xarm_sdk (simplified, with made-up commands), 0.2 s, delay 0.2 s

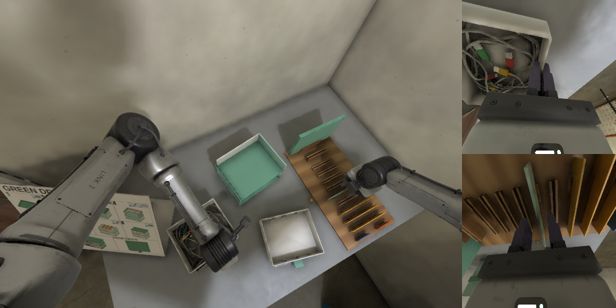R 536 -332 73, 0 -1 -100, -72 -69 1, 30. L 208 44 97, 0 0 -100, -61 -79 0, 3. Base. Head 17 66. Camera 217 18 815, 39 12 -91, 30 -95 0
right.set_servo_cartesian([536.1, -332.3, 72.7, 179.6, -0.1, -46.4])
right.set_gripper_position(273)
left.set_servo_cartesian([207.8, 43.6, 97.4, 179.9, -0.3, -37.8])
left.set_gripper_position(23)
base.move(0.0, 0.0, 0.0)
head.move(17.3, 65.8)

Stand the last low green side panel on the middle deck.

right.set_servo_cartesian([535.9, -332.0, 43.6, 180.1, -0.3, -46.4])
right.set_gripper_position(155)
left.set_servo_cartesian([207.8, 43.8, 97.9, 180.2, -0.2, -37.9])
left.set_gripper_position(3)
base.move(0.1, 0.1, 0.0)
